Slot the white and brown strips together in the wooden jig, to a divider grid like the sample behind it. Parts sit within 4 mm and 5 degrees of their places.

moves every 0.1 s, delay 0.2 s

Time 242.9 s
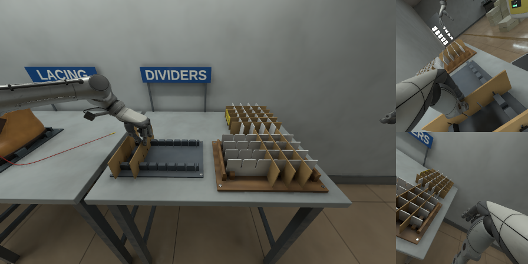C534 R629546322500600500515500599104t509490633i525612635m507613635r489613631e652526218 L445589367505600500400505501000t517457634i518445635m507453577r489457569e368528299 E509533

Lt505460476m500500497r500500497
Lt505461477i510544471m500500497r500499497
L499497499t505461477m500500497r500499497
L499489498t505461477m500500497r500499497
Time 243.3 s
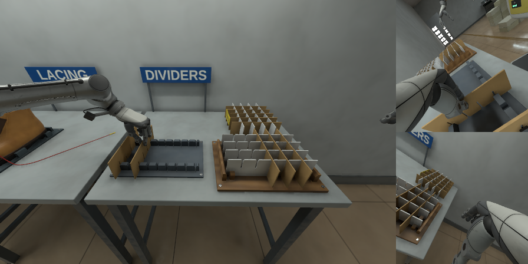C534 R629546322500600500515500599104t509490633i525612635m507613635r489613631e652526218 L445589367505600500400505501000t518456633i518444636m507453573r489457565e368528299 E509533

L500479498500499500500t505461477m500500497
L500468499t505461477m500499497r500499498e503488499
L502461499t505461477
L513457498t505461477r500498499
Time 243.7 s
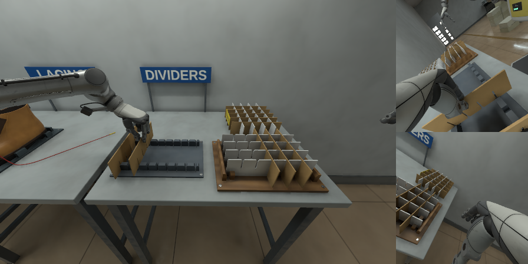C534 R629546322500600500515500599104t509490633i525612635m507613635r489613631e652526218 L445582366506600500400506501000t518456633i518444636m507453569r489455562e368527298 E509533

L526458497t505461477
L540468496t505461477
L550481495t505461477e522489522
L554491494t505461477i510545470e525489523
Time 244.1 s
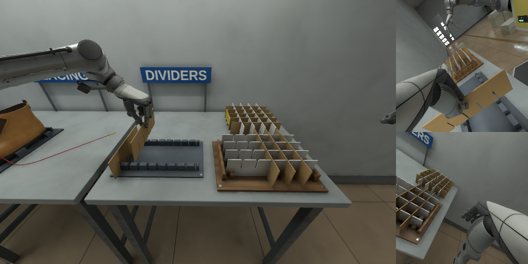C534 R629546322500600500515500599104t509490633i525612635m507613635r489613631e652526218 L453565366505600500400505500000t518456633i518444636m507452568r489453560e371522300 E509533

L555496494500500499500t505461477
L555499495500500498500t505461477
L555500495t505461477e530496525
L555500494501500498500t505461477e532494523
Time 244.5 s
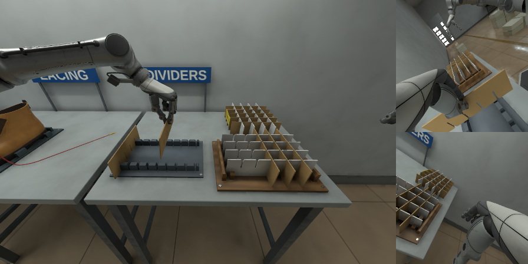C534 R629546322500600500515500599104t509490633i525612635m507613635r489613631e652526218 L476561364505600500400505501000t518456633i518444636m507452568r489453560e381517309 E509533

L555500494501500498500t505461477e534494522
L555500494t505461477e537495522
L555500495500500498500t505461477e539495521
L555500495t504461477e541496519
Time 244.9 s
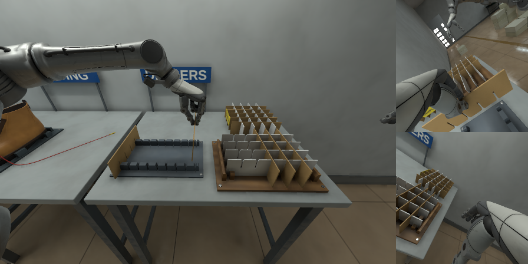C534 R629546322500600500515500599104t509490633i525612635m507613635r489613631e652526218 L501561362507600500400507501000t518456633i518444636m507452568r489453560e395514320 E509533

L555500495501500498500t504462478e543496517
L555500495t504462478e544497515
L554500495501499498500t504461478e546497513
L552502495t504461478e545499510
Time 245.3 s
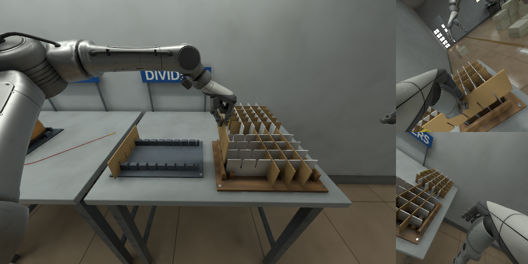C534 R629546322500600500515500599104t509490633i525612635m507613635r489613631e651526218 L525562360508600499400508501000t518456633i518444636m507452568r489453560e413512328 E509533

L547504495500500498500t504461478e543501508
L534507497t504462478
L520509499501500498500t504462478
L507506499t504462478
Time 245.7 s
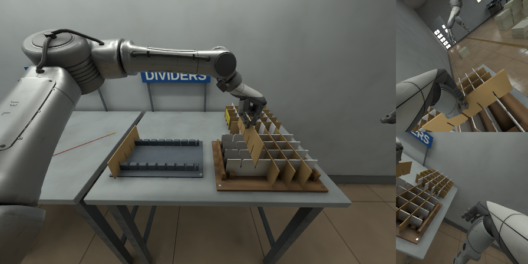C534 R628546322500600500515500599104t509490633i525612635m507613635r489613631e651525218 L547563358509600499400509501000t518455633i518444636m507452568r489453560e433510332 E509533

Lt504462478
Lt504462478
L499499500t504462478
L499500500t504462478
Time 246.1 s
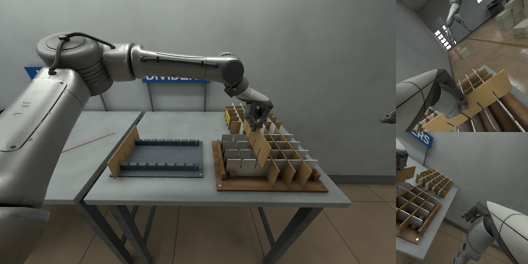C534 R628545322500600500515500599104t509490633i525612635m507613635r489613631e651525218 L551565358510599500401510501000t518456633i518444636m507452568r489453560e437511333 E509533

L498501500500499497500t504462478
L497502499500499495500t504462478
L496502499501500496500t504462478
L498503499t504462478
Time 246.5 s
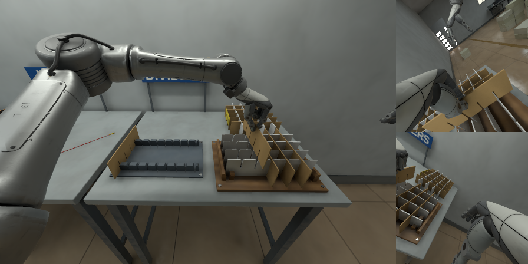C534 R628546322500600500515500599104t509490633i525612635m507613635r489613631e651526218 L551566358513599500401513500000t518456633i518444636m507452568r489453560e436512333 E509533

L499506499500500499500t504462478
L500509499t504462478i510545469
L499514499t504462478
L498518499t504462478
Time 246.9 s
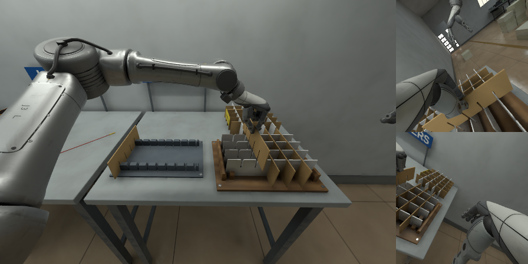C534 R628546322500600500515500599104t509490633i525612635m507613635r489613631e651526218 L550568358516599500401516500000t518456633i518444636m507452568r489453560e434513334 E509533

L499522499t504462478e503507503
L499525499t504462478
L499525498t504462478
L499524499t504462478
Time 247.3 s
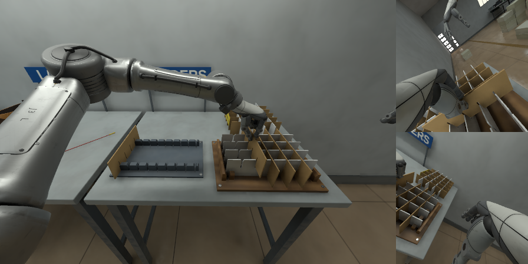C534 R628546322500600500515500599104t509490633i525612635m507613635r489613631e651526218 L551577358516599500401516500000t518456633i518444636m507452568r489453560e434516335 E509533

L498519499t504462478
L499512499t504462478
L499505499t504462478
Lt504462478
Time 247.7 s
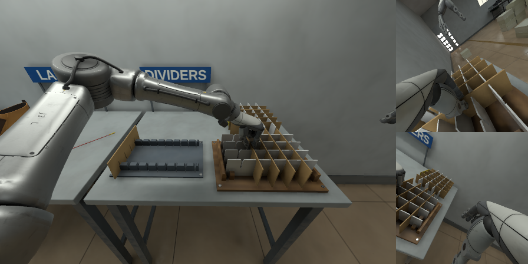C534 R628546322500600500515500599104t509490633i525612635m507613635r489613631e651526217 L550587358516599500401516500000t518456633i518444636m507452568r489453560e435520336 E509533

Lt504462478
Lt504462478
Lt504462478
Lt504462478
L498499499t504462478
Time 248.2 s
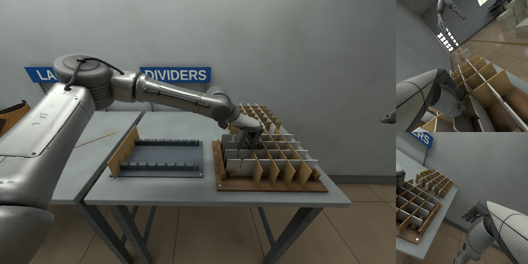C534 R628546322500600500515500599104t509490633i525612635m507613635r489613631e651526218 L550588358516599500401516500000t518456633i518444636m507452568r489453560e435521337 E509533

Lt504462478
Lt504462478
Lt504462478
Lt503462478
Lt503462478
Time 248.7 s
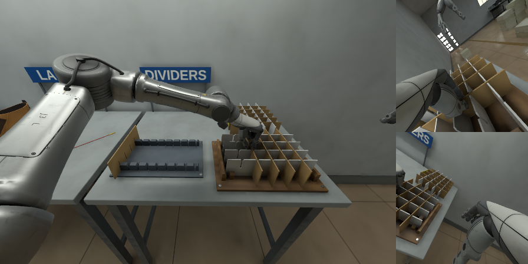C534 R628546322500600500515500599104t509490633i525612635m507613635r489613631e651526218 L550588358516599500401516500000t518456633i518444636m507452568r489453560e435521337 E509533

Lt501480491i505525488
Lt500499500i500501500
Lt500500499i500499500
Lt500500499i500499500
Lt500500499i500500499
Li500498500
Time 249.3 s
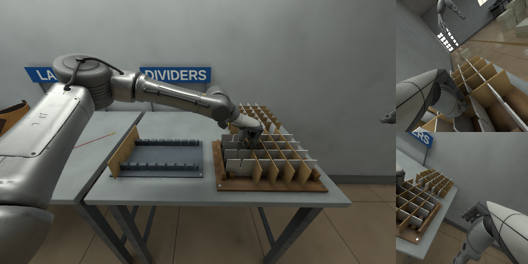C534 R628546322500600500515500599104t509490633i525612635m507613635r489613631e651526218 L550588358516599500401516500000t517458634i518442636m507452568r489453560e435521337 E509533

Lt500503500i499490500m500500501
Lt499506500i499487498m500501506r500502505
L498499499500500500500t499507501i499490498r500503507
L499499499t499503501i499497499r500503507
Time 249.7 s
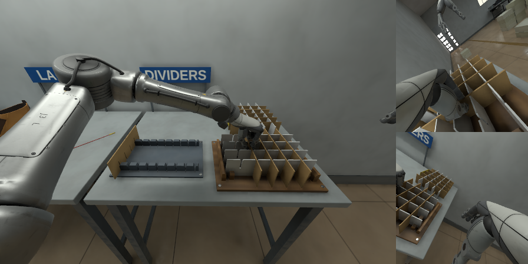C534 R628546322500600500515500599104t509490633i525612635m507613635r489613631e651526218 L550588358515599500401515500000t517460633i518441637m507452568r489453560e435521337 E509533

L500494499i500501501m500502505r500501506
L500484499e501493498
L492475499i500502500m500501504r500500503
L480469500
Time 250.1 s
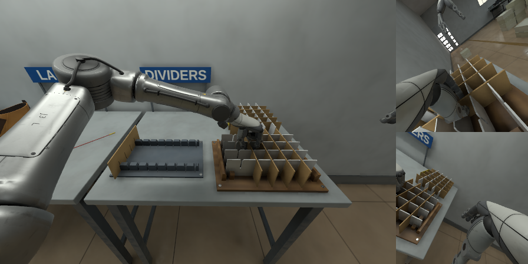C534 R628546322500600500515500599104t509490633i525612635m507613635r489613631e651526218 L550587358515599500401515500006t516465634i517432635m507454574r489457568e435521337 E509533

L466473501500500501500m500499502
L454485503e462498491
L447494503e458503490
L445497503499500502500m500499501e457505488
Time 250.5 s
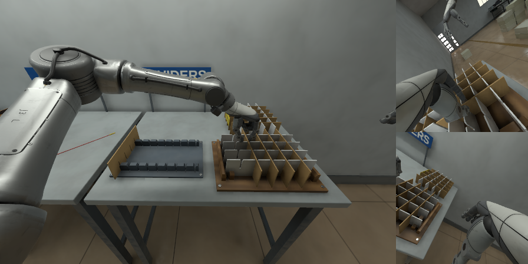C534 R628546322500600500515500599104t509490633i525612635m507613635r489613631e651526218 L542576359515599501401515500004t516465634i517434635m507455578r489457571e427517334 E509533

L445499503m500499501e458506486
L446500503500501502500e461507485
L445500503500501502500e462507483
L445500503499500502500e464508482
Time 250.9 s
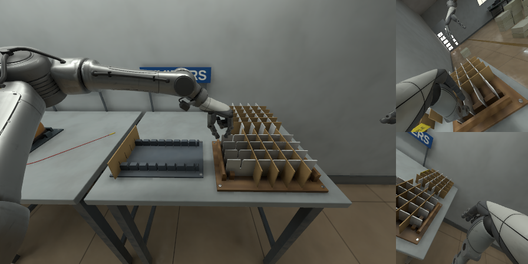C534 R629546322500600500515500599104t509490633i525612635m507613635r489613631e652526218 L519574360514599500401514500005t516465634i517434635m507453580r489457571e408517328 E509533

L445499503499500502500e466507480
L445500503e469505479
L445499503500500502500
L445499504500500503500
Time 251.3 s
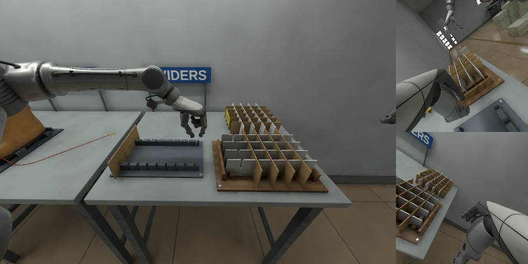C534 R629546322500600500515500599104t509490633i525612635m507613635r489613631e652526218 L496574362512599501401512500005t516465634i517434635m507453580r489457571e391520319 E509533

L445500504
L445500504499501502500
L445500503499501502500e481502479
L445500503499500502500e483500479
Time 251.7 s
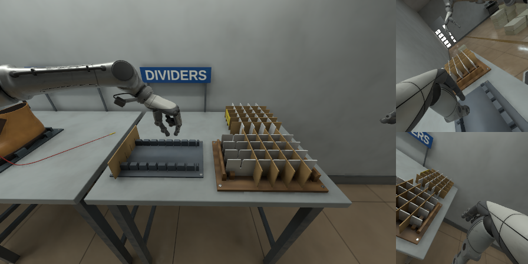C534 R629546322500600500515500599104t509490633i525612635m507613635r489613631e652526218 L473574364509600501400509500005t516465634i517434635m507453580r489457571e378522308 E509533

L446499504500500502500e485501481
L446501504500500503500e487503483
L447504503e489503485
L450507503499500502500e491504487
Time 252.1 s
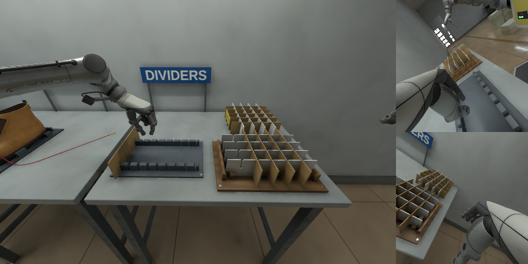C534 R629546322500600500515500599104t509490633i525612635m507613635r489613631e652526218 L449574365508600501400508501005t516465634i517434635m507453580r489457571e369523298 E509533

L461511502e494504492
L478514501
L491512500
hold
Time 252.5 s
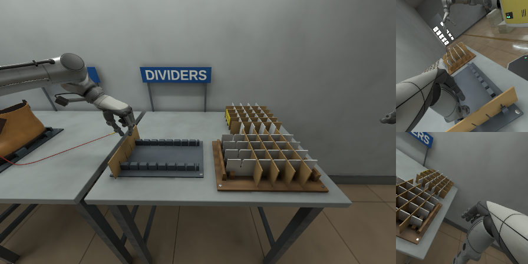C534 R629545322500600500515500599104t509490633i525612635m507613635r489613631e652526218 L429577366506600500400506501005t516465634i517434635m507453580r489457571e365525292 E509533

L500500499
hold
hold
hold
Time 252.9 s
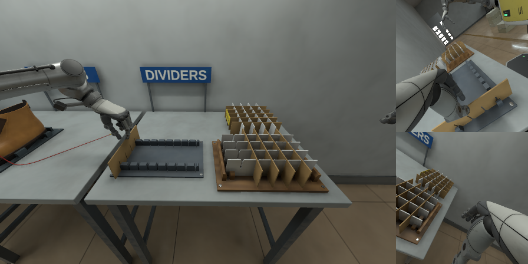C534 R629546322500600500515500599104t509490633i525612635m507613635r489613631e652526218 L426580367505600500400505501005t516465634i517434635m507453580r489457571e364525291 E509533

hold
L501499500
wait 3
L499506499
L499512499501501500500
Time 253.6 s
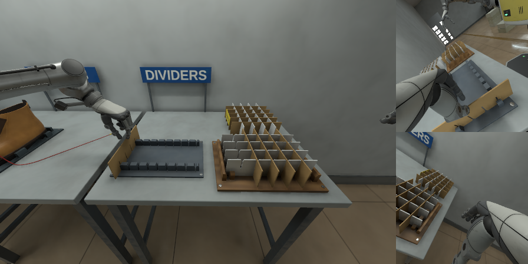C534 R629546322500600500515500599104t509490633i525612635m507613635r489613631e652526218 L427580367505600500400505501005t516465634i517434635m507453580r489457571e364525292 E509533

L499516499
L500516499
L500512499
L500506499
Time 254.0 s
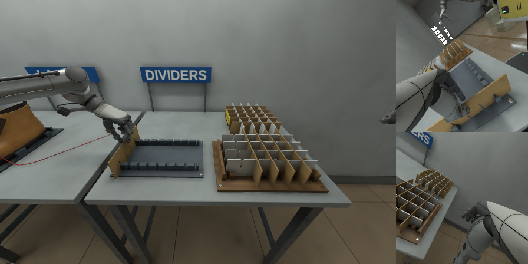C534 R629546322500600500515500599104t509490633i525612635m507613635r489613631e652526218 L427586367505600500400505502005t516465634i517434635m507453580r489457571e364527292 E509533

L499502499
hold
hold
L500499499t500498500
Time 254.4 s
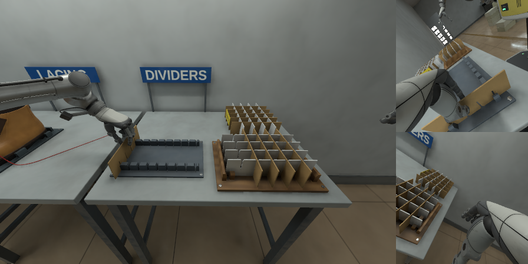C534 R629546322500600500515500599104t509490633i525612635m507613635r489613631e652526218 L426589367505600500400505502005t516465634i517434635m507453580r489457571e364528292 E509533

Lt501495500i500504500
hold
Lt501495500
Lt501496500i501504500
Lt501496500i501504500
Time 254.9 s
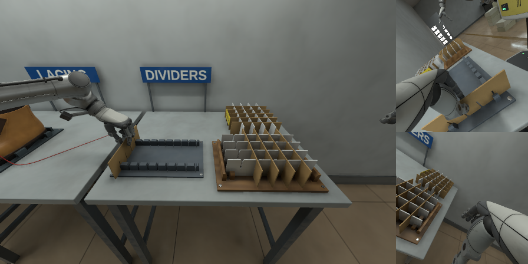C534 R629546322500600500515500599104t509490633i525612635m507613635r489613631e652526218 L427589367505600500400505502000t517460634i517437635m507453580r489457571e364528292 E509533

Lt501496500i501504500
Lt500498500i500503500
Lt501485494i502515494m500500499r500500499
Lt504469484i506531483m500500496r500500497
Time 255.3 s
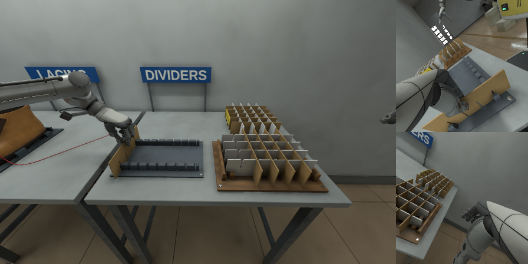C534 R629546322500600500515500599104t509490633i525612635m507613635r489613631e652526218 L427589367505600500400505502000t517457635i518440636m507453580r489457571e364528292 E509533

Lt506458474i509540473
Lt506459475m500500496r500500497
Lt506459475i509539474m500500497r500500497
Lt505460476m500500497r500500497
Lt505460476i509540473m500500497r500500497
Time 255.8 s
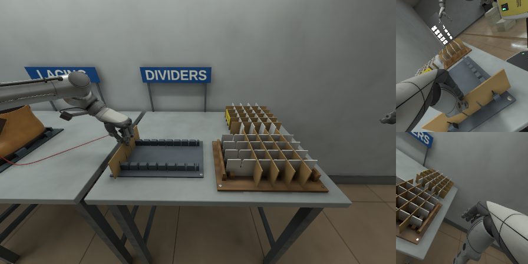C534 R629546322500600500515500599104t509490633i525612635m507613635r489613631e652526218 L427589367505600500400505502000t518454633i518442635m507453576r489457568e364528292 E509533

L500497499t505460476m500500497r500499497
L500489499500499500500t505460476m500500497r500499497
L500480499t505460476m500500497r500499497
L500470499t505460476m500500497
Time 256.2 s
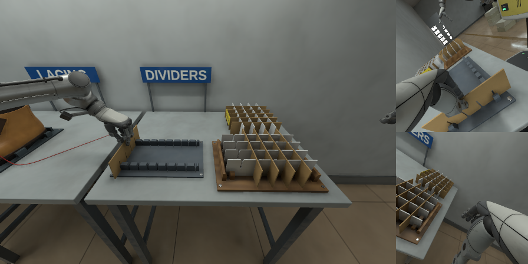C534 R629546322500600500515500599104t509490633i525612635m507613635r489613631e652526218 L427588367505600500400505502000t518454633i518442635m507453572r489456564e364528292 E509533

L502464499499500499500t505460476m500499498r500499498
L511458499t505460476m500499498e506489504
L522458498500500500500t505460476m500499499r500498499e509487508
L536466497t505460476e511489512
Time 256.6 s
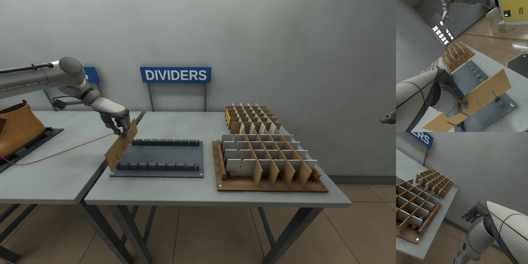C534 R629546322500600500515500599104t509490633i525612635m507613635r489613631e652526218 L427577367506600500400506501000t518454633i518442635m507452569r489455561e364525291 E509533

L546478495t505460476e514492517
L551489495500500499500t505460476e515494519
L552495495t505460476e516496520
L553498495t505460476e518497522
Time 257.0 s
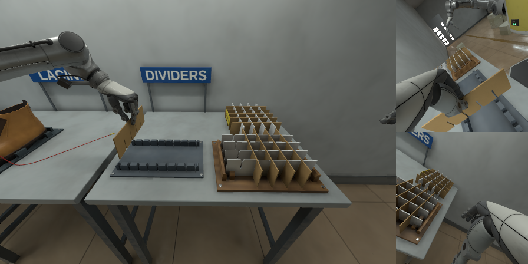C534 R629546322500600500515500599104t509490633i525612635m507613635r489613631e652526218 L441563366505600500400505501000t518454633i518442635m507451568r489453560e369520296 E509533

L553499495500500498500t505460476e520497523
L553500494t505460476e522496523
L553500494t505460476e524496523
L553500495501500498500t505460476e527496524
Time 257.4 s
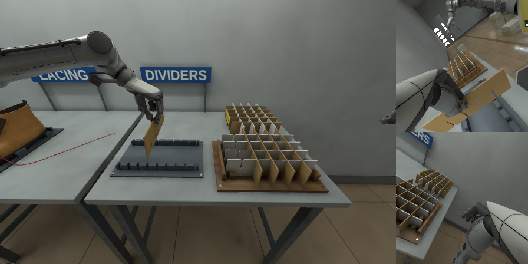C534 R629546322500600500515500599104t509490633i525612635m507613635r489613631e652526218 L465561364506600499400506500000t518454633i518442635m507451568r489453560e376518305 E509533

L553499495t505460476e529495523
L552500495t505460476e532495523
L553500495t505460476e534495522
L553500495500500498500t505460476e536495521
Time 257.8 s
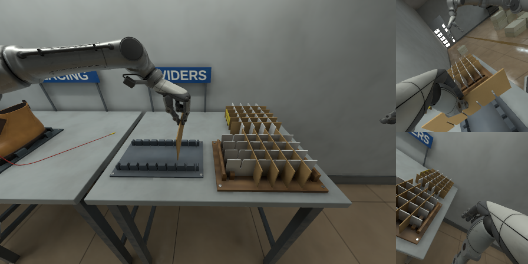C534 R629546322500600500515500599104t509490633i525612635m507613635r489613631e652526218 L488561362507600499400507501000t518454633i518442635m507451568r489453560e388516315 E509533

L552499495t505460476e538495520
L552499495501500498500t505460476e539496518
L552500496t505460476e541496516
L549502496t504460476e541498514
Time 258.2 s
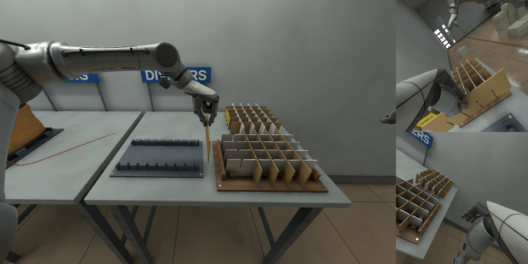C534 R629546322500600500515500599104t509490633i525612635m507613635r489613631e652526218 L511561360508600499400508501000t518454633i518442635m507451568r489453560e404513324 E509533

L544503496t504460476e538499512
L532507497t504461476e527503509
L518509498501500498500t504461476e516504506
L507506500t504461476
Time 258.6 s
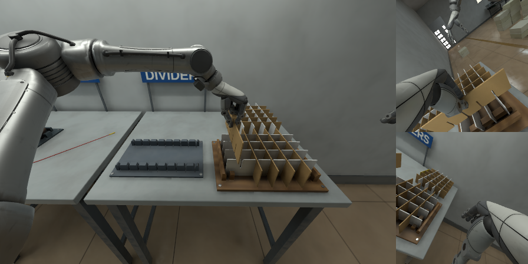C534 R629546322500600500515500599104t509490633i525612635m507613635r489613631e651526218 L533562359509600499400509501000t518454633i518442635m507451568r489453560e421511330 E509533

Lt504461477
Lt504461477
Lt504461477
Lt504461477
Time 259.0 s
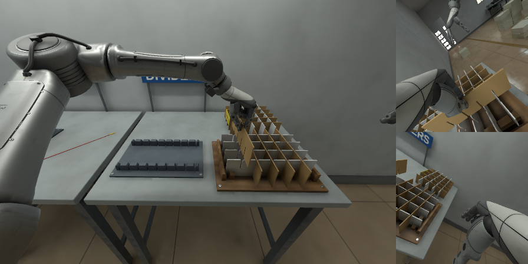C534 R628546322500600500515500599104t509490633i525612635m507613635r489613631e651526218 L538565359510599500401510501000t518454633i518442635m507451568r489453560e426512332 E509533

Lt504461477
L498499499t504461477
L497499499t504461477
Lt504461477
Lt504461477
Lt504461477
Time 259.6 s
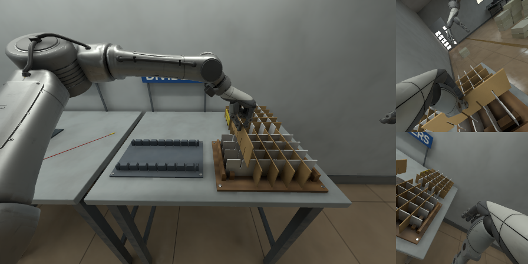C534 R629546322500600500515500599104t509490633i525612635m507613635r489613631e651526218 L538565359511599500401511501000t518454633i518442635m507451568r489453560e425512332 E509533

Lt504461477
L499501498t504461477
L498505497t504461477
L497509497500500499500t504461476i509541472
L498511498t504461477
L499513499t504461477
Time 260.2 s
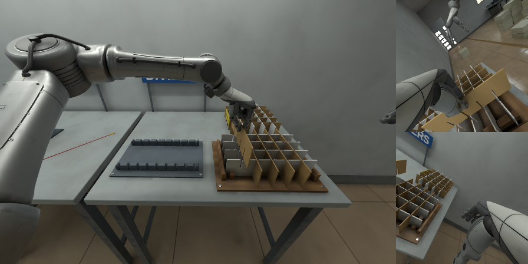C534 R629546322500600500515500599104t509490633i525612635m507613635r489613631e651526218 L538566358511599500401511501000t518454633i518442635m507451568r489453560e425512332 E509533

L499516499t504461477
L499520499t504461477e503506503
L499523499t504461477
L499525499t504461477
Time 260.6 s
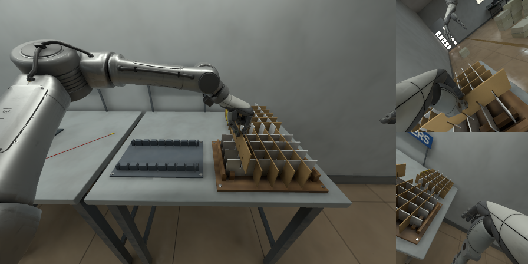C534 R629546322500600500515500599104t509490633i525612635m507613635r489613631e651526218 L538572358511599500401511501000t518454633i518442635m507451568r489453560e424515333 E509533

L499526499t504461477
L499522499t504461477
L499515498t504461477
L498509498t504461477
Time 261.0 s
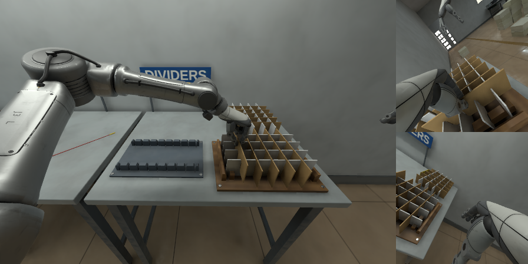C534 R629546322500600500515500599104t509490633i525612635m507613635r489613631e651526218 L538583358511599500401511501000t518454633i518442635m507451568r489453560e425519334 E509533

Lt504461477
Lt503461477
Lt503461477
Lt503461477
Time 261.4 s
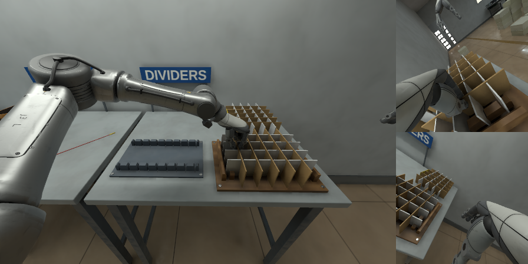C534 R629546322500600500515500599104t509490633i525612635m507613635r489613631e651526218 L537588358511599500401511501000t518454633i518442635m507451568r489453560e425521335 E509533

Lt501479491i504523489
Lt500499500i500501500
Lt500501500i500499500
hold
Lt500500499i500500499
Lt500500499i500499499
Lt499504499i499496499m500500501
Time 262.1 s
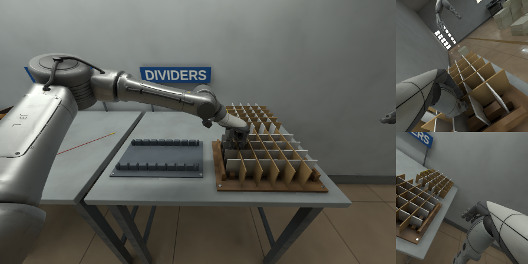C534 R629546322500600500515500599104t509490633i525612635m507613635r489613631e651526218 L537588358511599500401511501000t517457634i518440635m507451568r489453560e425521335 E509533

Lt499508500i499493500m500499504r500502505
Lm500500505
Lt499504501i499498501m500502508r500501506
L499494499m500502506r500501506
